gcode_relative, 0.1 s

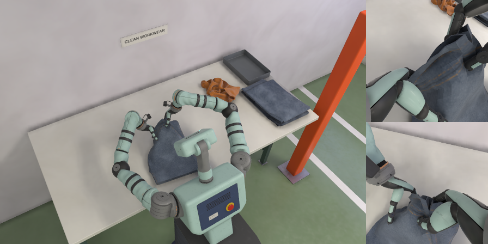R 566 -26 161, -44 53 -73, 79 -16 -59, 19, tips 16 31 103, 17 72 108, 3 52 107. L 563 29 86, -80 -29 -52, -60 47 65, 81, tips 13 10 103, 17 -89 104, 3 -90 105. Base. Camera -496 550 1554, 56 -36 -75, -52 -86 3

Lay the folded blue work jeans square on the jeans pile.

T1 G91 G1 X0.0 Y0.0 Z0.0 A0.0 B0.0 C0.0 S4.2
T2 G91 G1 X-0.6 Y0.1 Z3.9 A0.5 B-0.1 C0.5 S80.6
